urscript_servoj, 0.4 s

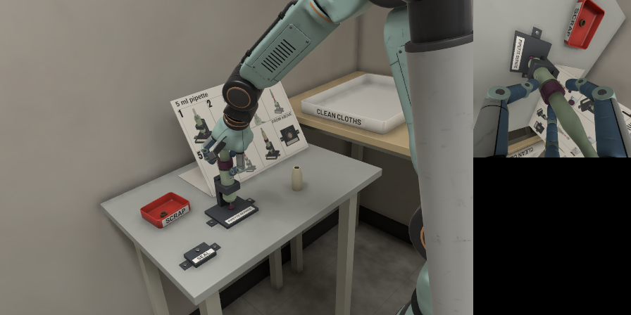R joints 0 1 118 -24 23 39, 487 -35 920, 47 -15 -87, 82 -27 50, 49, tips 0 -33 147, 28 17 147, -28 16 147. Torso joints 132. Base. Camera -106 541 1351, 62 -64 -46, -75 -65 -10
servoj([-0.0081, 0.0109, 2.0660, -0.4253, 0.3927, 0.6797])
rq_move(166)
set_thumb([0.000, -0.033, 0.147])
set_index([0.028, 0.017, 0.147])
set_middle([-0.028, 0.016, 0.147])
set_torso([0.132])
set_base([0.000, 0.000, 0.0000])

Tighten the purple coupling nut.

servoj([0.1354, 0.0105, 2.0655, 0.3704, 0.3832, -0.5332])
rq_move(165)
set_thumb([0.000, -0.033, 0.146])
set_middle([-0.028, 0.016, 0.146])
